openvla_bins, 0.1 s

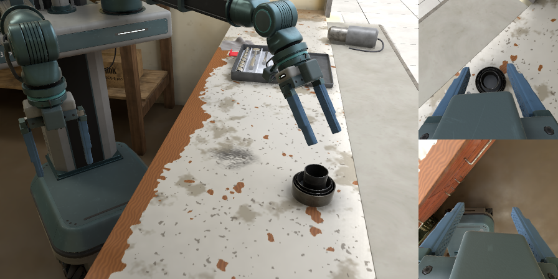R -280 46 734, 0 84 54, -89 25 -38, 80. L 218 -13 726, 38 92 -2, -79 32 -52, 62. Camera 1217, 0 -85 -53

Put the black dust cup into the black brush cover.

128 129 129 128 128 128 255 128 129 129 128 128 128 197
